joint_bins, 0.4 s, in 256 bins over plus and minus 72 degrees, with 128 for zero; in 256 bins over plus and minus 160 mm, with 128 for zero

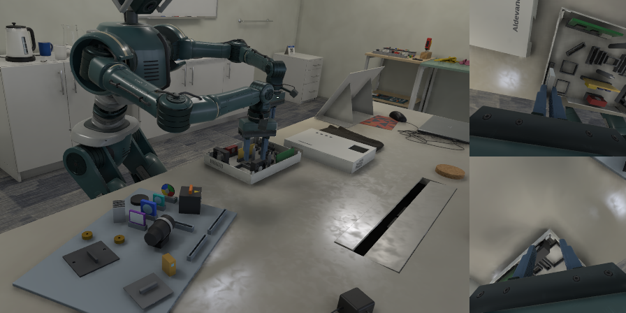R joints 75 23 -77 85 -105 96 115, 503 -83 102, 0 -1 -100, -82 -57 0, 46. L joints 87 47 -91 96 88 -87 25, 485 231 120, 0 0 -100, -41 -91 0, 7. Torso joints 333. Base. Camera 721 -1186 578, -23 89 -40, 96 28 7

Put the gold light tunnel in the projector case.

126 148 133 123 130 126 128 107 128 128 128 128 128 128 128 11 127 128 128 128
